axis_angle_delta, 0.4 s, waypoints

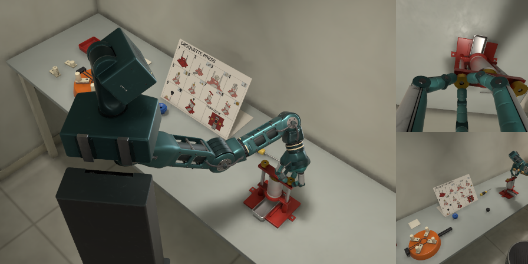R 315 -488 209, 1 0 -100, 85 53 1, 21, tips 0 -19 150, 16 9 150, -16 9 150. Base. Camera -714 -292 1537, 68 9 -73, 11 -99 -1

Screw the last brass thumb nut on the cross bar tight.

position: -0.1 -0.1 0.1; rotation: 0.01 0.03 -1.00 22.4; gripper: 0.6; thumb: 0.0 2.0 -1.1; index: -2.7 -1.6 -1.9; middle: 2.7 -1.6 -1.9
base: 0.0 0.0 0.0
